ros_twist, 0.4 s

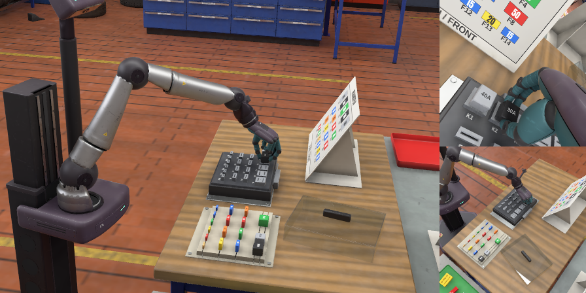R 526 423 77, 0 3 -100, 98 22 1, 22, tips 15 27 124, 24 64 125, 7 64 124, -10 43 56, -22 42 50. Base. Camera 1057 -1339 935, -34 85 -41, 92 38 3

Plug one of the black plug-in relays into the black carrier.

twist: {linear: {x: 0.003, y: 0.000, z: 0.033}, angular: {x: 0.00, y: 0.00, z: 0.00}}
gripper: {position: 0.018}
thumb: {thumb_x: -0.008, thumb_y: -0.077, thumb_z: 0.027}
index: {index_x: 0.005, index_y: 0.039, index_z: 0.012}
middle: {middle_x: 0.004, middle_y: 0.039, middle_z: 0.013}
ring: {ring_x: 0.000, ring_y: 0.000, ring_z: 0.000}
little: {little_x: 0.000, little_y: 0.000, little_z: 0.000}
cmd_vel: {linear: {x: 0.000, y: 0.000}, angular: {z: 0.000}}
